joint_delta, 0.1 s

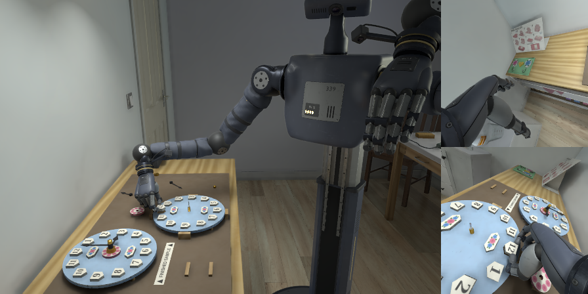R joints 8 36 20 72 70 -91 -59, 434 -450 48, -19 22 -96, 77 64 0, 13, tips 17 27 107, 17 65 108, 6 45 63, -10 42 56, -22 42 51. L joints 89 64 -55 122 76 -98 52, 476 268 456, 0 0 -100, -100 0 0, 96, tips 15 12 123, 21 -106 124, 4 -106 125, -12 -107 122, -28 -104 102. Torso joints 807. Base. Camera 1042 403 607, -71 -64 -30, -66 75 -2

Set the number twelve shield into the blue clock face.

R503499496494499502495487t500505497i501493497m500500500r500500500l501500500 B500500500
